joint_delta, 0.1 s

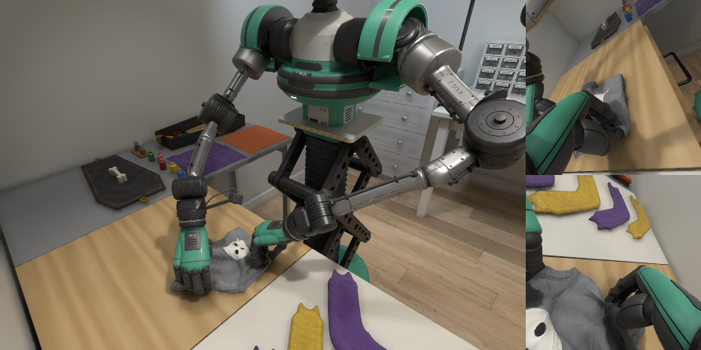R joints 51 3 -62 56 48 -49 -9, 548 83 776, -2 -3 -100, 62 78 -4, 0, tips 16 43 123, 21 57 126, 4 55 125, -12 50 122, -27 52 109. L joints 52 61 -86 104 96 -26 -48, 387 129 778, 4 -12 -99, -31 94 -13, 0, tips 16 -42 123, 22 -56 125, 5 -55 125, -12 -52 121, -28 -54 109. Torso joints 304. Base. Camera 770 536 1330, -59 -64 -50, -72 70 -5

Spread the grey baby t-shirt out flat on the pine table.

R502508502520497487509500t501515494i499489496m500496498r500500500l500500500 L513505496516473489537500t501485494i499509497m500503499r500500500l500500500 B500500500
